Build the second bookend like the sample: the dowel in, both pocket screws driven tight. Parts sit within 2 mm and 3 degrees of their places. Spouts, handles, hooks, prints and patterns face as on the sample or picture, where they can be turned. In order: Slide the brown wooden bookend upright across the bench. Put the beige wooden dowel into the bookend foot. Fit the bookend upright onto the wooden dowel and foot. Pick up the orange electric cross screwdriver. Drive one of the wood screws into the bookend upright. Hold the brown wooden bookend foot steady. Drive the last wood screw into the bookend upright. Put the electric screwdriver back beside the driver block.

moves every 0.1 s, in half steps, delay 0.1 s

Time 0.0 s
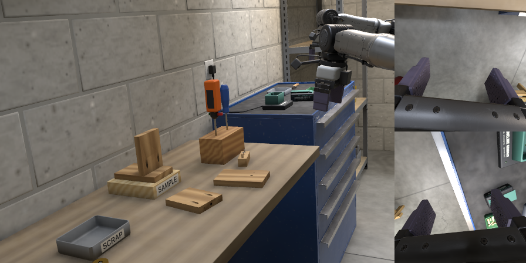C513 R633551734487599498419491558094e717529739 L585563551487598512560498580094e612529468

hold
B502500504
B506500513
B513500526
B520500540
B526499553
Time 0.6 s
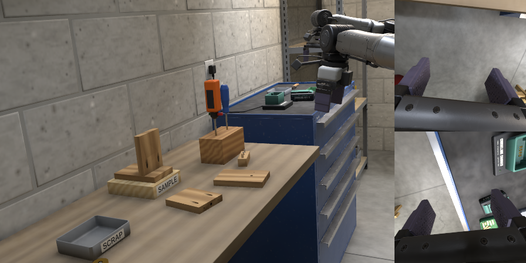C513 R620551731487599497416491553094e704529741 L584563546487598511555498583094e616529464

B531498563
B535496571
B538494577
B540492580
B540490580
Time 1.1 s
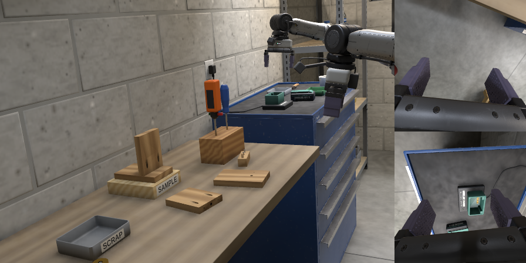C513 R572551717489599494405491530094e650529748 L583563528484598508532498595094e635530457

B537488578
B534486574
B530486568
B525487558
B520489547
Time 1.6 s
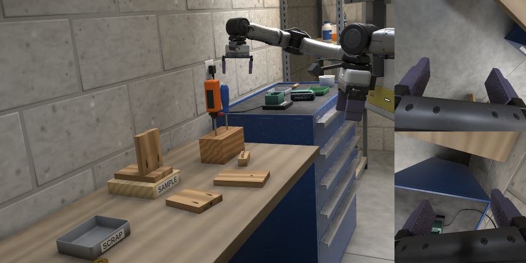C513 R530551695491599491401491505094e599529744 L589563516483598503508498600094e657530460

B514491535
B508494521
hold
hold
hold
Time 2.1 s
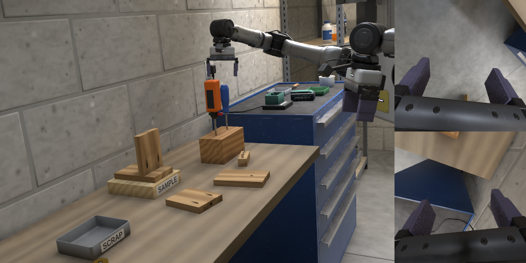C513 R521551688491599491400491498094e585529742 L592563513483598502501498600094e663529462

hold
hold
R511498491498504501500 L495496508508498502500
R523494477497506502500 L491492515518496502500
R544488457493512504500 L485488529532494505500
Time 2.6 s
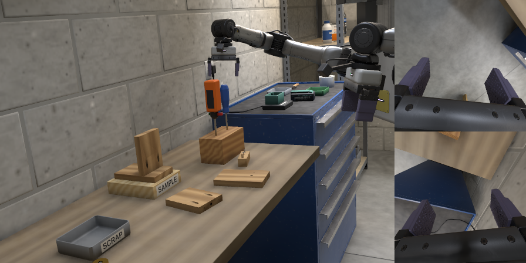C513 R523551686490599490400490501094e586529742 L591562514482598507500492600094e663530462

R562484441490518507500 L479482540546492508500
R579480424488524508500 L472476552560488511500
R589476413487526509500 L467468555568486513500
R593474408487528509500e504472495 L465462552571484513500
R596472409485528510500e500464488 L462454544571482511500
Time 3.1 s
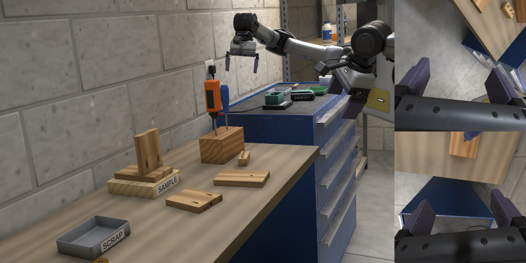C513 R541546669481597484403484519094e589527744 L584556525472584547493449586094e663539460

R596472409485528510500e493456478 L460446534570480509500
R595474407485528510500 L458440520570478509500
R589478406485530510500 L456436510570478509500
R580482410483532511500 L455432501571476506500
R550498412482534512500 L452434489570476504500
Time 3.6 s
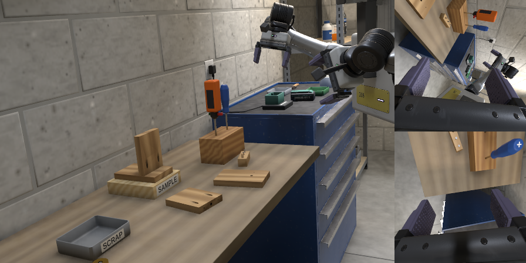C513 R566540644465591478415479548094e585513734 L573540531452534581487406532094e662555460

R518516414480538513500e462446427 L451436477569474503500
R477540417478544514500e452464419 L450440464569472500500
R447558420475548516500e441484414 L450444449568470498500
R427572421473550518500 L449452440570470497500
R418574422473552520500 L447458434569472496500
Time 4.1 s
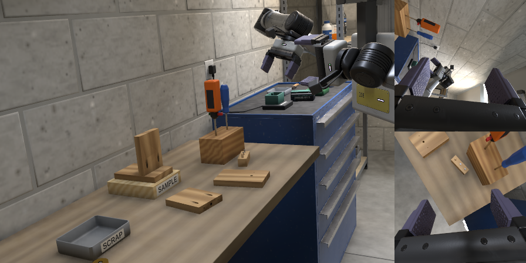C513 R560550623445581479443483581094e571506713 L560525521433486572487406469094e660566461

R415576424473552520500 L444470429569472493500
R417574428474552519500 L445478424568472491500
R424568435478548517500 L445492419566472488500
R435558445480540518500e461540411 L444504417567472485500
R452542460485530514500 L442518419567472482500
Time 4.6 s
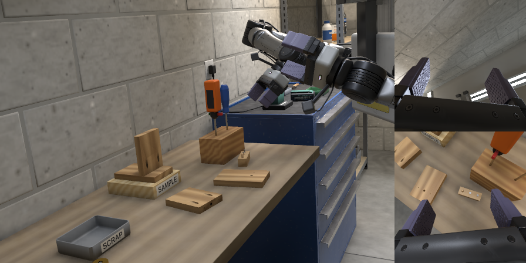C513 R540568606427567491484496599094e556516687 L546520502416459536494442419094e656572463

R468528473491520508500 L441530424567472482500
R482514488495510503500 L438546428565474479500
L437560436565476474500
L436574446564476470500
L435584459562476467500
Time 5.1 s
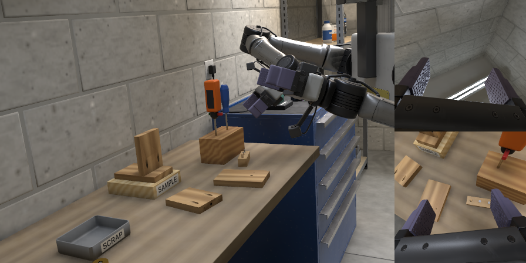C513 R536571602424564494493500600094e554519682 L530533484405469493509497400094e647574464

L434596479559478462500
L435606499555482457500
L437610524550486453500
L439610545545490449500
L442602569539494446500
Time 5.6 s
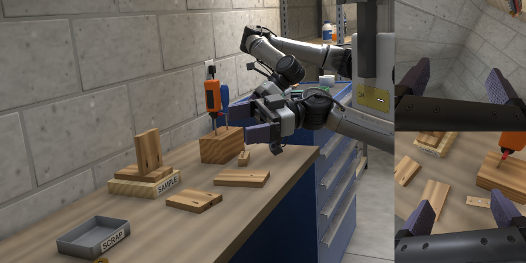C513 R536571602424564494493500600094e554519682 L515557484404510473528533410094e633580468

L447594587533498445500
L455578606525504448500e404508554
L461564616519508449500
L465542621508508454500
L466528620500508457500
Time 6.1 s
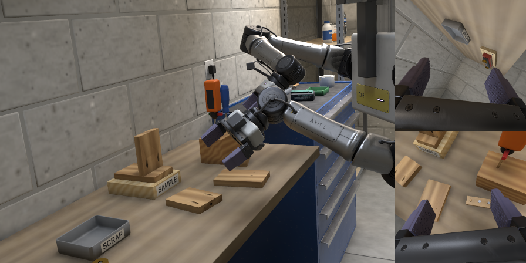C513 R536571602424564494493500600094e554519682 L502578512422560483545535418094e604584485

L470510608490508463500
L473500587483506470500
L478492558482504480500
L484492534485502488500
L493496514490500495500
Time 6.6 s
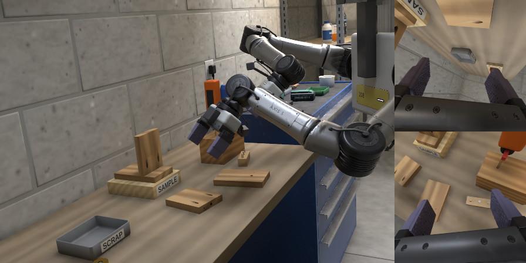C513 R536571602424564494493500600094e554519682 L496579531436574479547515413094e588579499

hold
hold
hold
R497510502500500500460 L499510503503500493500
R491522504500500500460 L497522507506500484500e491492508
R483540507500500500460 L495542510512500471500
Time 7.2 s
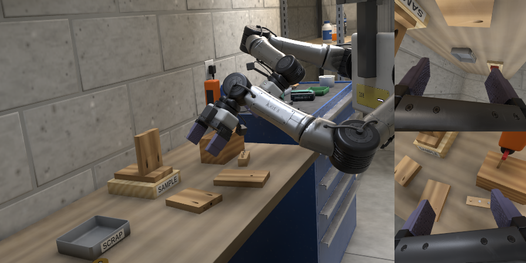C513 R536572602424564494493500600094e554519682 L495579532438575476547511413094e585578501

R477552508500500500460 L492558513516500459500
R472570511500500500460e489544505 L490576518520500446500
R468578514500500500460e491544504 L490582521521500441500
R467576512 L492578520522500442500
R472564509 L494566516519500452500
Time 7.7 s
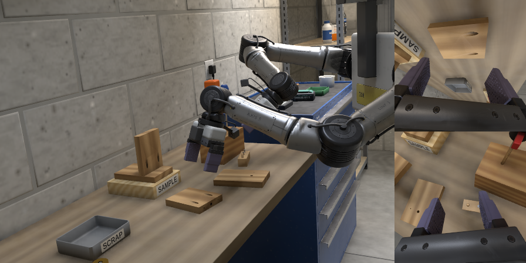C513 R530586605424564495493500600055e552529683 L493595536471595489550505414094e578576512

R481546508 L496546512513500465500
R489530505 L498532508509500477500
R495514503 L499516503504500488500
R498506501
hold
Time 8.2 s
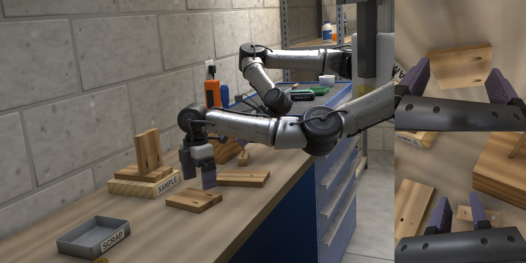C513 R525597606424564494493500600033e551536684 L492606539500600500551500414094e572572524

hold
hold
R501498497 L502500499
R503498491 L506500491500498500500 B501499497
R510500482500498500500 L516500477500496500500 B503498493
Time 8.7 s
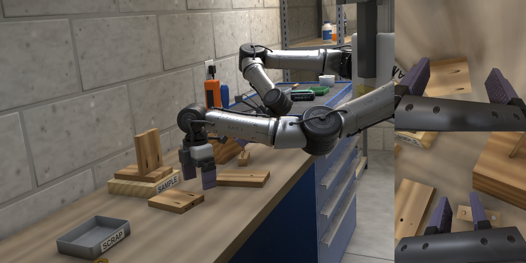C513 R525597606424564494493500600033e551536684 L492606539500600500551500414094e572572524

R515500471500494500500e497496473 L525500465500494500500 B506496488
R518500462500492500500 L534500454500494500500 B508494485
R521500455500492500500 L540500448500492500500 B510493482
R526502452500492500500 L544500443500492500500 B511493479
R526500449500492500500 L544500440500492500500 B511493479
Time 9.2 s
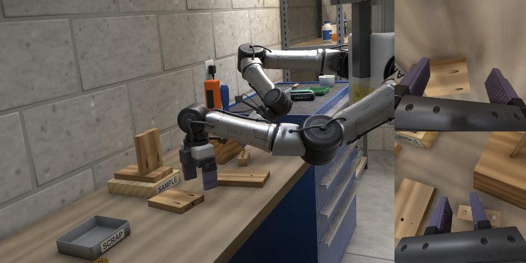C513 R525597606424564494493500600033e549537683 L493606538500600500551500414094e569578518

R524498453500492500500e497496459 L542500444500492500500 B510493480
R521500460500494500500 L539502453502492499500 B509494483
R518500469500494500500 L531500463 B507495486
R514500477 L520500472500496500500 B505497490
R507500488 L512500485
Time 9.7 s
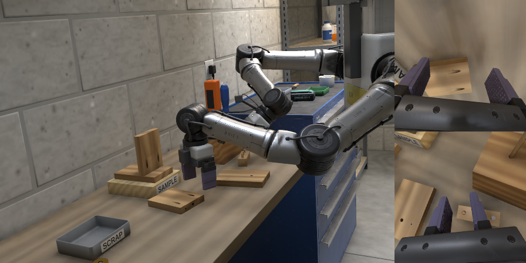C513 R525597607424564494493500600033e548537684 L492606539500600500551500414094e567582515

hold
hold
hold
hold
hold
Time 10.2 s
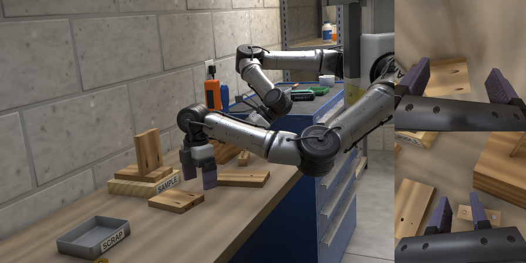C513 R525597606424564495493500600033e548537683 L493606539500600500552500414094e567583514

hold
L494502499500498500500
L487504499500496500500e494488502
L476508496500494500500e487478506
L465510494500492500500e481474515
L457514492500488500500
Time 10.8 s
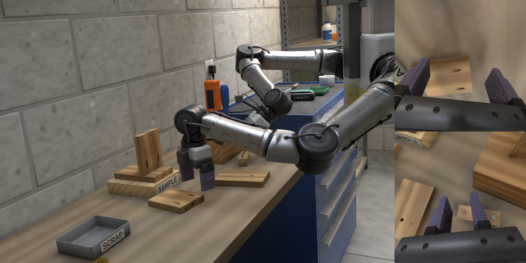C513 R525597606424564495493500600033e547537683 L489607538500600500554500416094e564579515

L451514494500486500500
L451516494500486500500
L456518495500488500500
L466520496498490501500
L476522496498494501500
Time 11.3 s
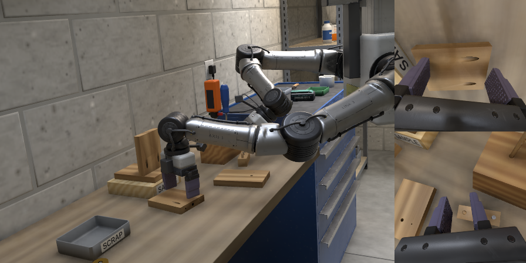C513 R525597606424564495493500600033e547537683 L478611536501600501563500422094e558574524

L487522499
L497520499500504500500
L508522497500514500500
L518524498500528500500
L529524497500546500500
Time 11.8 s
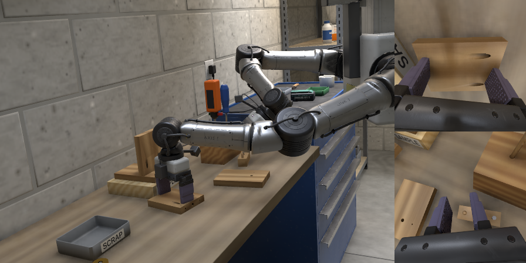C513 R525597606424564495493500600033e547537683 L475613536500600500562500422094e557573528

L539524498500560500500
L546524494500570500500
L547524491500574500500
L549524494500576500500
L548524497500576500500
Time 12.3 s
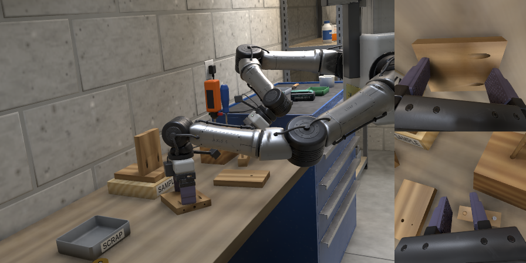C513 R525597606424564494493500600033e547537683 L484613535500600500509500400094e564579516

L548524497500578500500
L549524494500578500500e533510455
L548524493499576498500e534506456
L549524494499576498500e533508459
L550524496499576498500e532510462
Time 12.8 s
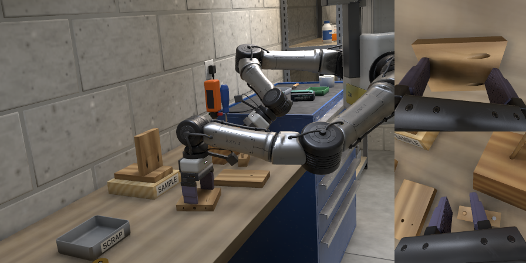C513 R525597606424564494493500600033e547537683 L493613534500600500446500416094e571579506

L551524498500578500500e532506462
L548524497500578500500
L547524498500576500500
L549524502500576500500
L549524502500576500500
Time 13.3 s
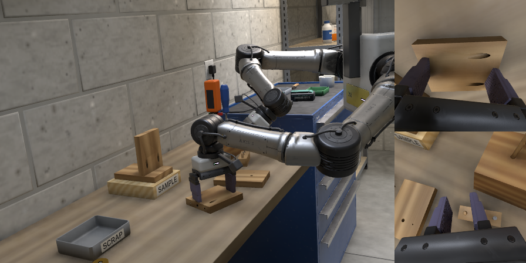C513 R525597606424564494493500600033e547537683 L503613533500600500406500467094e578578498

L549524499500578500500
L549524494500578500500
L551524493500578500500
L550524496500576500500
L545524499500568500500
